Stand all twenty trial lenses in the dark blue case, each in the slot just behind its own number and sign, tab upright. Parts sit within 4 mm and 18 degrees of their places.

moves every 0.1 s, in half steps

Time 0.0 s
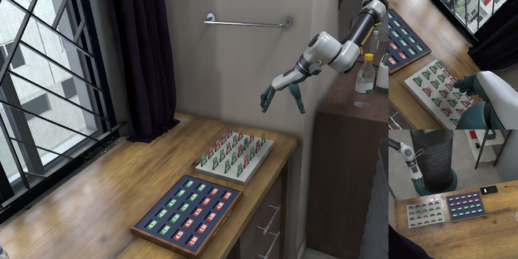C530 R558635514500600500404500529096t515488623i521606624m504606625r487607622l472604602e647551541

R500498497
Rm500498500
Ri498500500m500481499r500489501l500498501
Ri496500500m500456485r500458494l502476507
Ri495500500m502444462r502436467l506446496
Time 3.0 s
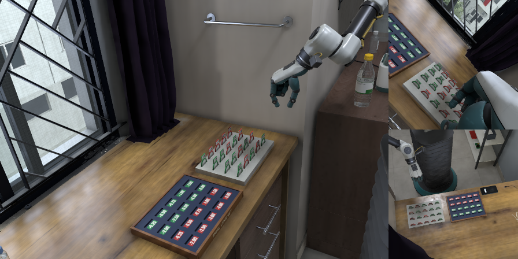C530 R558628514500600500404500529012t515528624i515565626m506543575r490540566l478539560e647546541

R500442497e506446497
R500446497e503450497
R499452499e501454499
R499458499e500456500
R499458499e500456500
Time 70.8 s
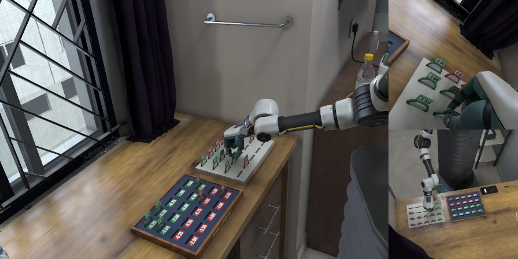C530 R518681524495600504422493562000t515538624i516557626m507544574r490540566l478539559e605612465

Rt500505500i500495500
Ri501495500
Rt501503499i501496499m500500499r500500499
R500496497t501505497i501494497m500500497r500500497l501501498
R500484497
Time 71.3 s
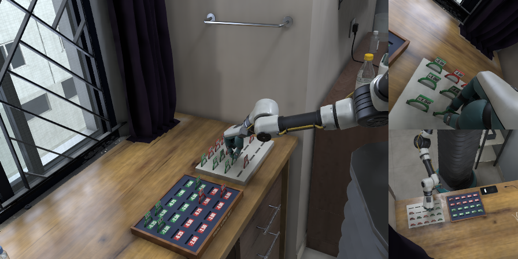C530 R518681524495600504422493562000t515539625i517553626m507544573r490540565l478539559e605612466

R499468499t501510497i501492497m500500497r500500497l501501497
R497446497i501492498m500500497r500500497
R495432494500498500500t500508499m500500497l500500498
R482430481
R464438468t501508498m500500497r500501498l500500498
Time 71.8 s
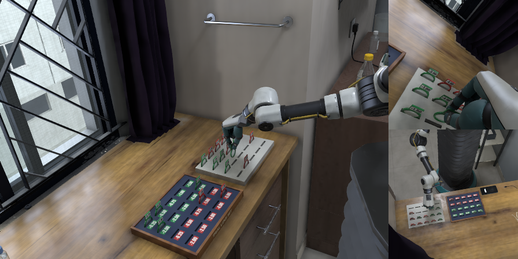C530 R517669523495600504421493561000t514540625i516554626m507544569r490540561l479540555e610607471

R438460446
R416476428
R404490418
R402494416
R404496418
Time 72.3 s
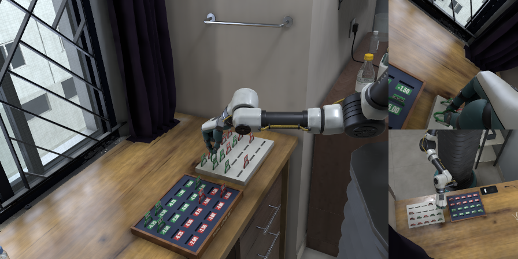C530 R498664507495600504421493561000t515541625i516554626m507544566r490541560l479540554e594617458

R406498418
R406496418
R406498418
R406500418
R411508419
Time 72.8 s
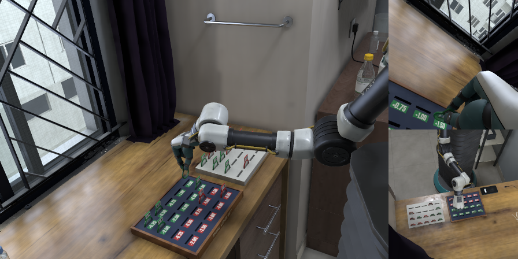C530 R475664487495600504421494561000t515541625i516554626m507544566r490541560l479540554e570620439

R427524434
R446540452
R471548472
R488542487
R499524496
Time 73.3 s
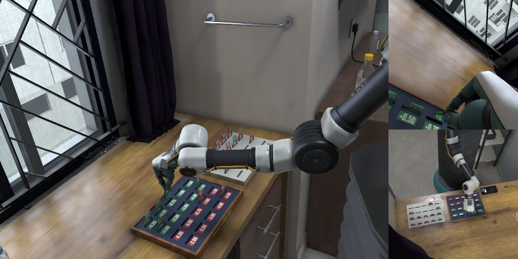C530 R462674477495600504421494561000t515541625i516554626m507544566r490541560l479540554e558616430

hold
R500496497
hold
hold
R503498497
R503500497
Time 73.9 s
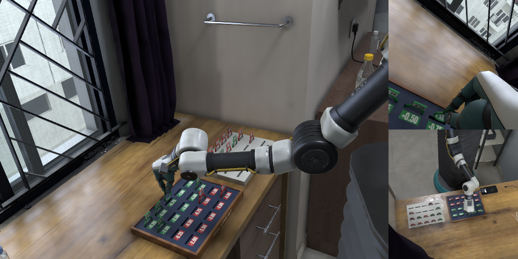C530 R462675477495600504421494561000t515541625i516554626m507544566r490541560l479540554e557616430

R503502497
R500504500
R499506501
R499508501
R501510499
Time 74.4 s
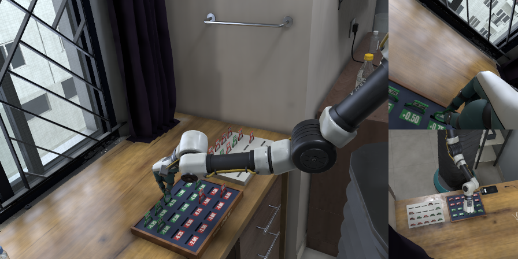C530 R462677477495600504421494561000t515541625i516554626m507544566r490541560l479540554e556615430

R503516497
R503516497
R503514497
R502506496
R500500497
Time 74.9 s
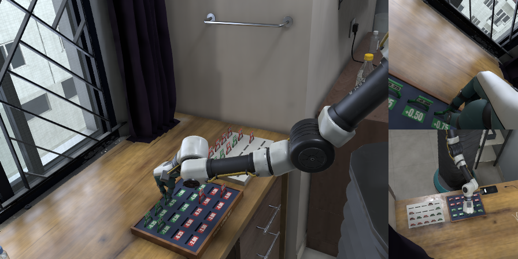C530 R462681477495600504421493561000t515541625i516554626m507544566r490541560l479540554e556615430

hold
hold
hold
Rt501504499i501496499
Rt500499500i500499500
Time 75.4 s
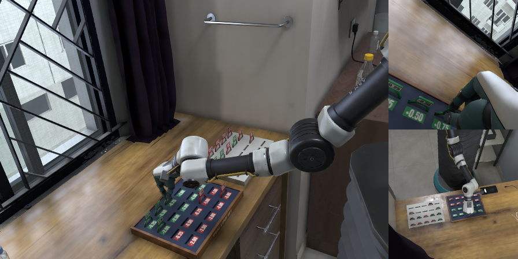C530 R462681477495600504421493561000t515541625i516555626m507544566r490541560l479540554e555615430

Rt500498500i500502500
Rt500496500i499504500
Rt500490500i498512500m500500502r500500502l500500501
Rt500486499i498517498m500500505l500499503
Rt500490499i499512498m500500506l500499504
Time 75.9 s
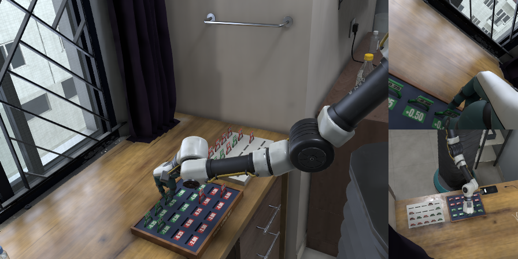C530 R462681477495600504421494561007t515531625i515563627m507544568r490541561l478540555e555615430

Rt500496500i500504499m499500505r500500502l501499504
Ri500498500r500500502l501500502
Rm500500502r500500502l500500502
R503482497m500500501r500500502l500500501
R504456499r500500502
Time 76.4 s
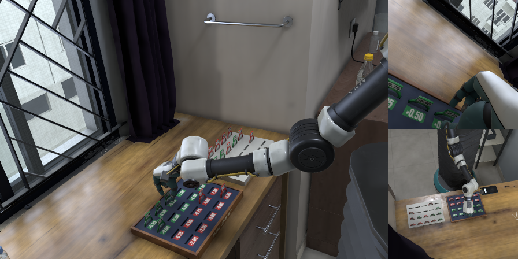C530 R462681477495600504421494561013t515527625i515567625m506543574r490541564l478539559e556615430

R515440508t500501499
R535444522r500499501
R555460539
R572476550
R580486556
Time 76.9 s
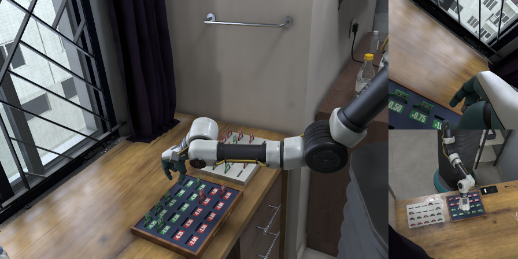C530 R471670484495600504421493561012t515528624i515566625m506543574r490540566l479539560e567620435

R583494559
R583496559500502500500
R585500558
R583500556
R582498558
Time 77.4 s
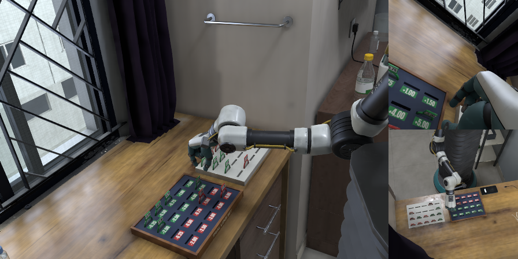C530 R491670498494600504422493562012t515528624i515566625m506543574r490540566l479539560e587621449

R583500559
R583504559
R573512552
R555522539
R532522522
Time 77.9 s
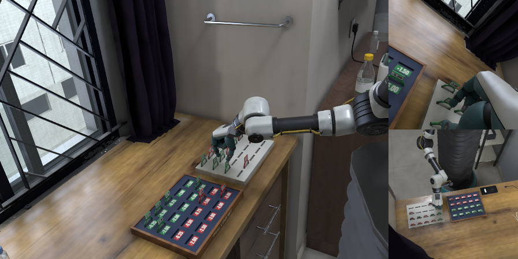C530 R509673512494600504422493562012t515528624i515566625m506543574r490540566l479539560e604615461

R514512509
hold
R500498497
hold
R500502497t500504500i500496500
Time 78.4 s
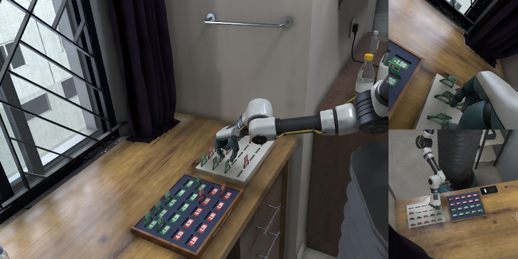C530 R511675513495600504422493562012t515528624i515566625m506543574r490540566l479539560e605614462

R500522497
R500540497500498500500i500496500
R500534497t500503500i500495500
R499512499t500503500
Rt500503500i500495500
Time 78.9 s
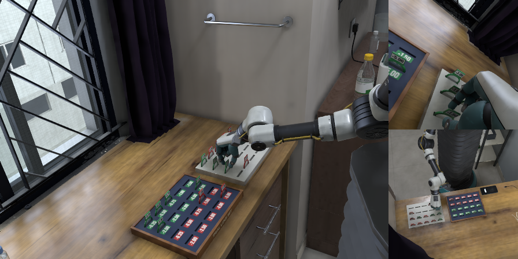C530 R511681513495600504421493561004t515533624i516560625m506543574r490540566l479539560e603616459

Rt500503500i500495500
Rt500503500i501495500
Rt500503500i501495500
Rt500503501i501495500
Rt500504500
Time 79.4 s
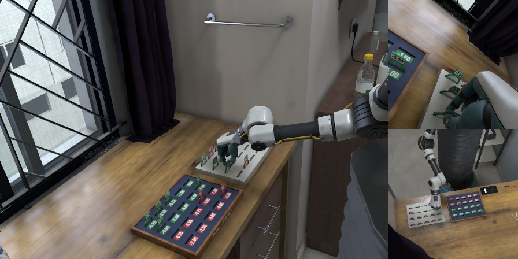C530 R511681513494600504421493561000t515537624i517554626m506543574r490540566l479539560e603616459

Rt500501500
R500496497t501504498i501494498m500500499r500500499l500500499
R500484497t501505498i501493498m500500497r500500497l501500498
R500468497t501508498i501493498l501500497
R499446499m500500497r500500497
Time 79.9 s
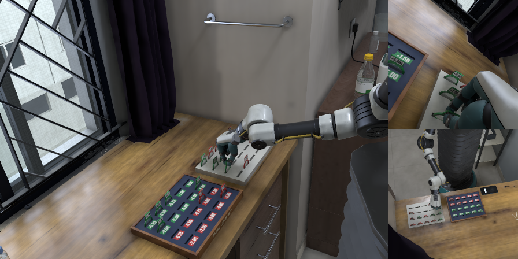C530 R511678513495600504421493561000t515538624i517552626m506543571r490540563l479539558e604616460

R493432496m500500497r500500497l500500497
R476430489m500500497
R458442482
R436460473m500501498r500501499l500501499
R426478468
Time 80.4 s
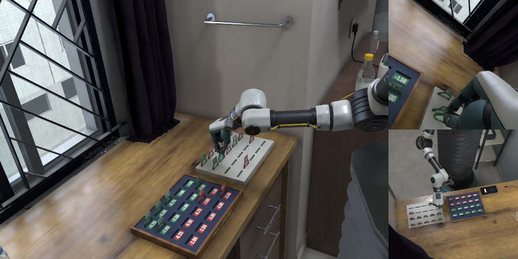C530 R504665510494600504421493561000t515538625i517552626m506544568r490540560l479539555e601614462

R418488465
R418494465m500500499r499501499l500501499
R418500465
R422506466
R430522470
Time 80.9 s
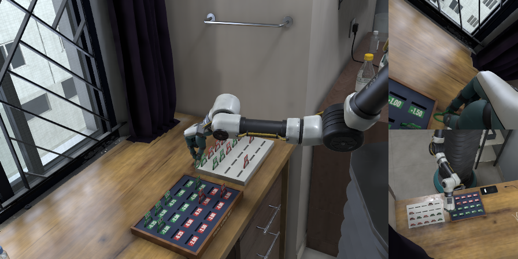C530 R484665502495600503421494561000t515538625i517552626m506544566r490541559l478541554e579618451

R443540474
R464548482
R482542490
R497524497
R501508499
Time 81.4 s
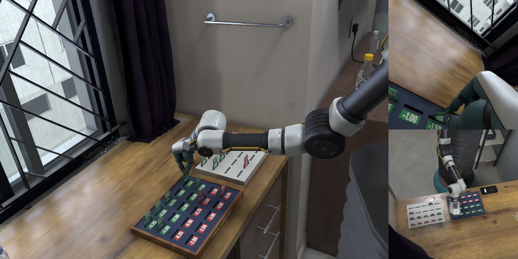C530 R476675499495600504421494561000t515538625i517552626m506544566r490541559l478541553e568617444

hold
hold
hold
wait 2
R503494497
hold
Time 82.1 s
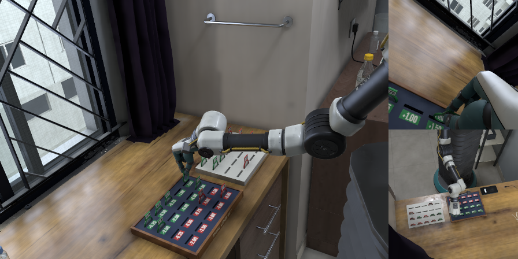C530 R476675499495600504421493561000t515538625i517552626m506544566r490541559l478541553e568617444

hold
hold
R500500500
R499504501
R497508500
R497510500
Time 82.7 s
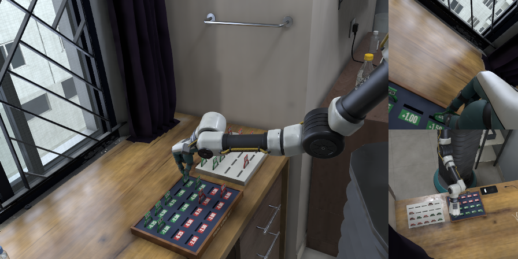C530 R475676499495600504421494561000t515538625i517552626m506544566r490541559l478541553e567616444

R499514499
R501516499
R503516497
R503514497
hold
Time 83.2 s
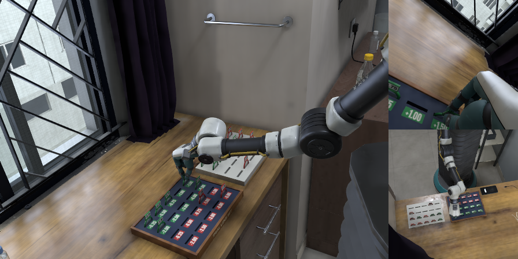C530 R475681499495600504421494561000t515538625i517552626m506544566r490541559l478541553e565616444

R501500499
hold
hold
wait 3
R504498499
hold
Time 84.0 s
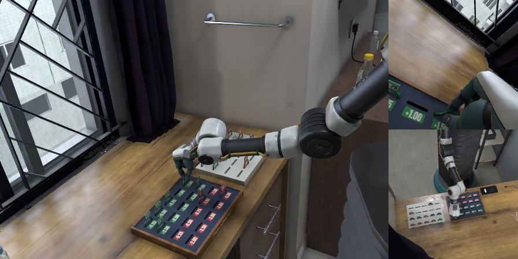C530 R475681499495600504421493561000t515538625i517552626m506544566r490541559l478541553e565616444

hold
R501498499
hold
Rt501506498i500496499
Rt500502500i500499500
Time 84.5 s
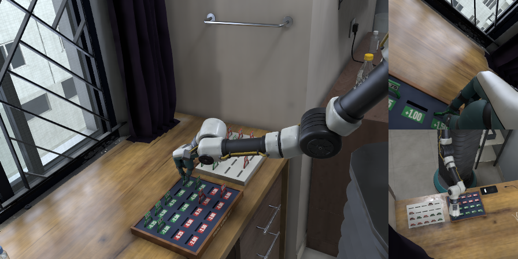C530 R475681499495600504421493561000t515538625i517552626m506544566r490541559l478541553e565616444

Rt500499500i500501500
Rt500497500i500503500
Rt500495500i500505500
Rt500487499i498516499m500499504r500500502l500499502
Rt500491500i498513500m500500502l501498503
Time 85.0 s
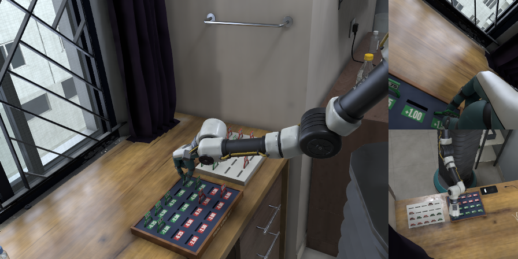C530 R476681500495600504421494561004t515532625i517558626m506544567r490541559l478540554e565616444

Rt500495500i499508500m500500502l501498503
Rm500500502r500500502l501499503
Rt500501500m500500502r500500502
R501492499m500500502r500500502
R501468499m500500502r500500502l500500501
R506446503m500500502r500500502l500500501
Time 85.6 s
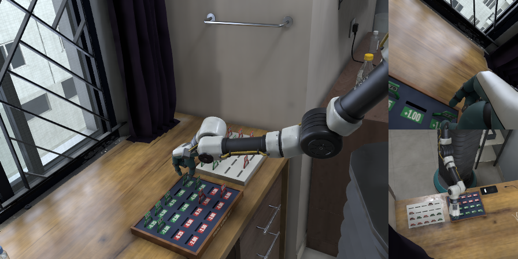C530 R475678500495600504421493561013t515527625i516566626m506544571r490541564l479538558e565616444

R521438519m500500502
R540452539m500500502l500501501
R560468564m500500502r500499501
R572480580
R579490587r500499501
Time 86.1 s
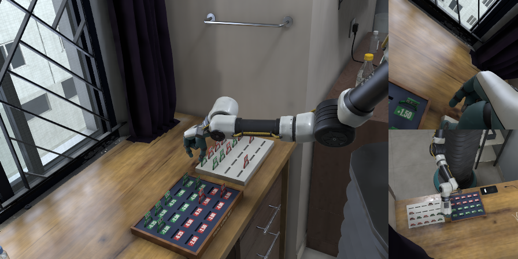C530 R487670513495600504421493561013t515527625i516566626m506543574r490540566l478539559e577616454

R581494589500502500500
R581498589
R581498589
R581498589
R582498590
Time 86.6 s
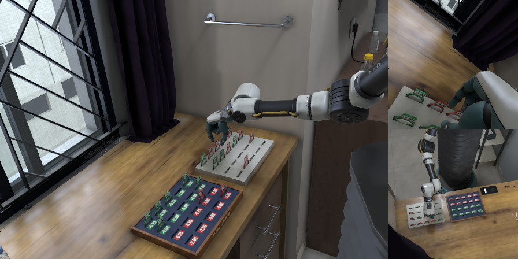C530 R507670535495600504422494562013t515527625i516566626m506543574r490540566l478539560e590609468

R582502590
R577506584
R560516564
R540522542
R519516518
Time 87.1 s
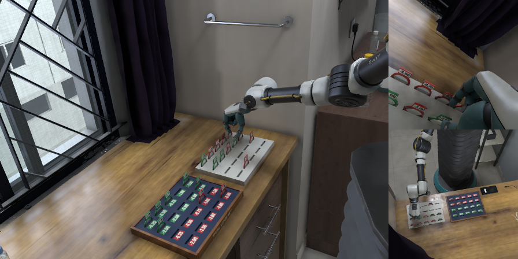C530 R522674553494600504422493562013t515527625i516566626m506543574r490540566l478539560e591601476

R506506503
hold
hold
hold
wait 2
R502494493
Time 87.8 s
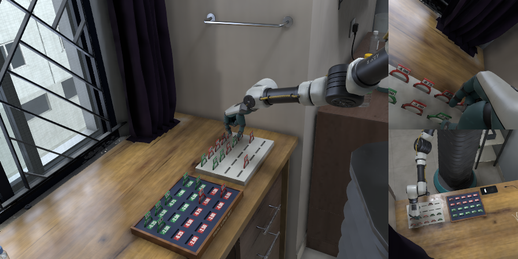C530 R522675553495600504422493562013t515527625i516566626m506543574r490540566l478539560e589601476

hold
hold
hold
R500516497t500506500i500494500
R499536499
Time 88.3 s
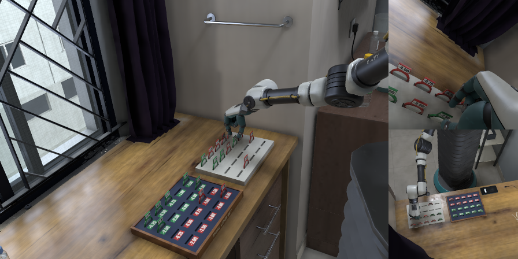C530 R522677553495600504422493562009t515530625i516564626m506543574r490540566l478539560e589601475

R497532494t500506500i500493500
R497510494t500505500i501493500
R502496496t500505500i501494500
Rt500505500i501493500
Rt500505499i501494499
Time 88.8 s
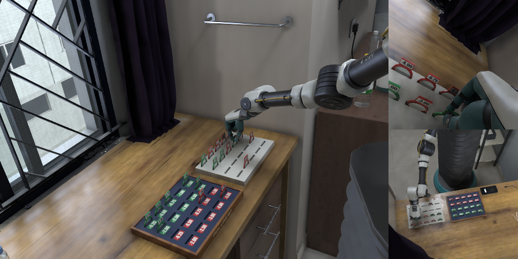C530 R521681553495600504422493562000t515538625i517554626m506543574r490540566l478539560e582601474

Rt500506499
Rt500503499i500496499
Rt501506498i501493498m500500498r500501498l501500498
Rm500500497r500500497
R503492494t501507498i501492497m500500497l501500497
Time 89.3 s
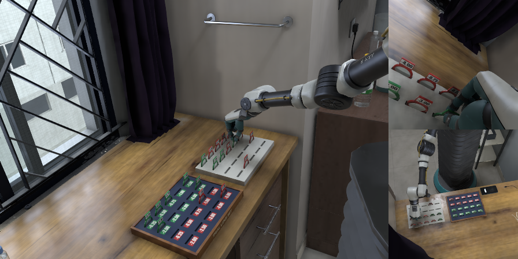C530 R521681553495600504422493562000t515538624i517552626m506544572r490540564l479539558e582601474

R503480494m500500497r500500497
R502464496i501493498m500500497r500500497l500500498
R500442494
R499430490m500500497r500501498l500501498
R489428474
